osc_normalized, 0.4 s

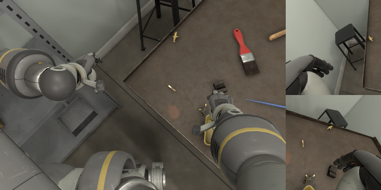R 390 -432 197, -11 0 -99, 99 0 -11, 81, tips 13 -10 103, 18 89 104, 3 89 105, -11 90 102, -24 88 86. L 495 -95 310, -2 0 -100, -100 0 2, 81, tips 13 10 103, 18 -89 104, 3 -90 105, -11 -90 102, -24 -88 86. Camera 240 -333 875, 30 17 -94, -1 -98 -18

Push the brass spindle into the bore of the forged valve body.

[0.025, 0.000, -0.151, -0.011, 0.067, -0.003, -1.00, 0.000, 0.000, 0.000, 0.000, 0.000, 0.000, 0.000, 0.000, 0.000, 0.000, 0.000, 0.000, 0.000, 0.000, 0.000, -0.021, 0.004, -0.041, 0.002, -0.032, 0.002, -1.00, 0.000, 0.000, 0.000, 0.000, 0.000, 0.000, 0.000, 0.000, 0.000, 0.000, 0.000, 0.000, 0.000, 0.000, 0.000]
